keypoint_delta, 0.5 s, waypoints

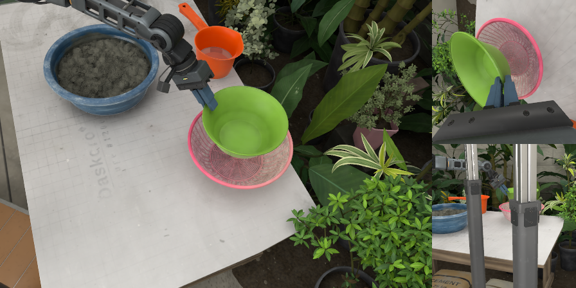R 56 755 624, 54 80 -28, -71 61 36, 9. Camera 1558, 8 83 55, 100 -10 0

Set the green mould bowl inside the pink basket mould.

R509537504494506504507495498
